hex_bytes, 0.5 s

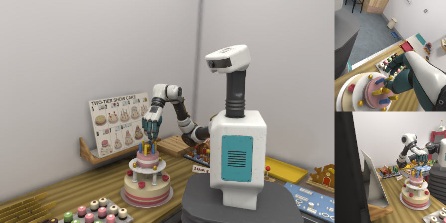R -44 389 1065, -2 100 -9, -33 -9 -94, 17, tips 15 31 124, 24 63 125, 6 63 125, -10 41 64, -22 40 58. Base. Camera 691, 1 25 97, 100 -4 0

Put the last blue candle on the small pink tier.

8AD81867180080080062D7FF6EA80180191180180090E8008007F38098027FE80D800800800
